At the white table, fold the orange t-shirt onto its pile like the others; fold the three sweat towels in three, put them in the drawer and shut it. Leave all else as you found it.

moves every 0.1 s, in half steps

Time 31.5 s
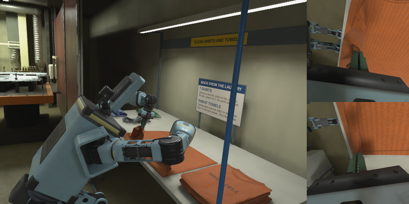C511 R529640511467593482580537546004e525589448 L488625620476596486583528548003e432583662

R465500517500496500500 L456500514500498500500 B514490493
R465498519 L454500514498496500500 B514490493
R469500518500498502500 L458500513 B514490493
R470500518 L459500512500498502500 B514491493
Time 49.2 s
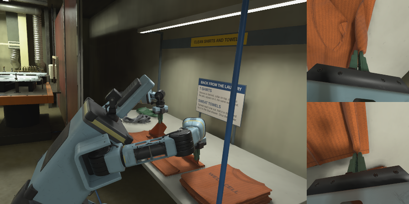C511 R572640533515599509585483549004e535584457 L522618636507600504586492550004e442580646

hold
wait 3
R498500500503500496500 L491502495501496496500
R496502497505500493500 L481506489503494492500e476514513
R496502497505500491500 L476508487503492490500e472522516
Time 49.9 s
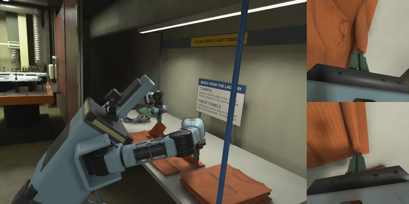C511 R572640533517598510585480549004e535584455 L520619635510599505585489552004e439581647

R496504497505500491500 L474510484503490490500e468520516
R496504497506500489500 L472512484503490490500e466522516
R497504496508500487500 L470516484506490489500e466528516
R495506495508500487500 L468520482504488488500e462528515
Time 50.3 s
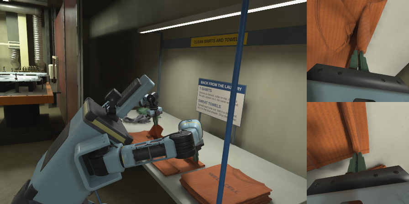C511 R571641532527595515582469547004e535583451 L513622631518598510579479558004e432586651

R494506497508500487500 L468520482504488486500
R495506495508500487500 L466524481502490486500
R495506495508500485500 L466528481502492486500
R495508495510500485500 L466532481502492486500e456532510
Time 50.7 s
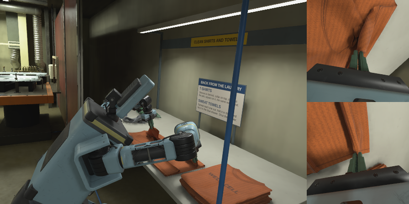C511 R570643531537591521578458545004e535583446 L506628628528595514572470563004e423591653

R494508497510500485500 L468534482502492486500e460536509
R495510495508500485500 L470536484500492486500e459528505
R495510495508500485500 L474532486500492486500
R495510495508500487500 L478532487498494488500
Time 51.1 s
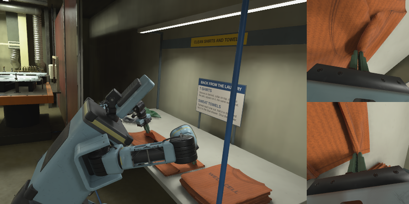C511 R569645530546585526573447542003e534584441 L500635625537592516564462567004e414597655

R496508497508500487500 L481532487497496490500
R496508499508500489500 L483532490497496490500
R496508497508500489500e499502492 L485530492497496490500
R496508497505500491500 L487528494499496492500
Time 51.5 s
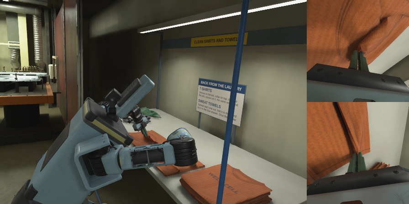C511 R568647530553579530568439539003e534586439 L496642623543589516559459569004e407601655

R498506498505500491500 L489524494499496492500
R498504500 L494514497
hold
R500500500
hold
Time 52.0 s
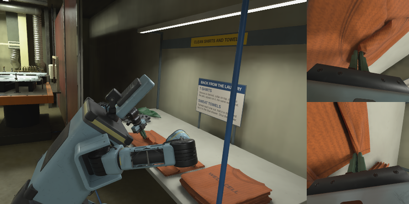C511 R567647530556577532566436538003e534586438 L495645622545588516557457570004e404603655

hold
hold
R500500500500500500519 L500500500500500500518
hold
hold
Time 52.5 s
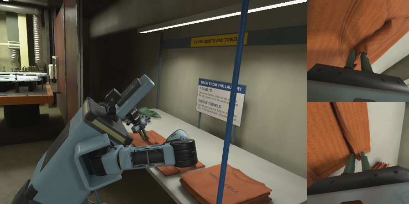C511 R567647530556577532567436538023e534586438 L495645622545588516557457570022e404603655

hold
hold
hold
R494496497 L492492497498498502500
R487490492500500502500 L485484492497498506500
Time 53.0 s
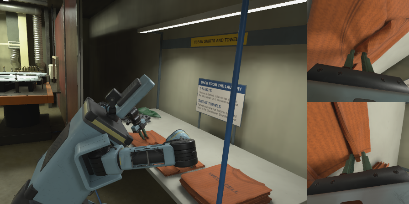C511 R566647529556577532567436538022e534586438 L494644622545588516557459571022e404603654

R483486490500500502503 L483480492497498508503
R481486487498500502504 L483480492497498508504
R481486487498500502500 L485480494497498510500
R479484489497500504500 L489480494495498509500
